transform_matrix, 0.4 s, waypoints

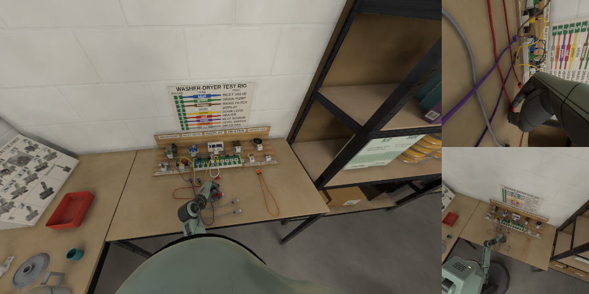R 484 -126 841, -3 -73 -68, 100 -6 2, 2, tips 20 41 147, 22 71 149, 8 52 79, -13 50 71. Base. Head -17 46. Camera 107 -24 1627, 67 -20 -72, -29 -96 0
matrix: 0.056 0.998 -0.026 0.484 0.682 -0.057 -0.729 -0.126 -0.729 0.023 -0.684 0.841; gripper: 0.002; thumb: 0.020 0.041 0.147; index: 0.022 0.071 0.149; middle: 0.008 0.052 0.079; ring: -0.013 0.050 0.071
base: 0.000 0.000 0.000
head: -0.296 0.800

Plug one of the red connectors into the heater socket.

matrix: 0.172 0.973 0.154 0.503 0.700 -0.011 -0.714 -0.103 -0.693 0.231 -0.683 0.932; gripper: 0.000; thumb: 0.021 0.051 0.145; index: 0.023 0.061 0.145; middle: 0.008 0.054 0.076; ring: -0.013 0.051 0.068
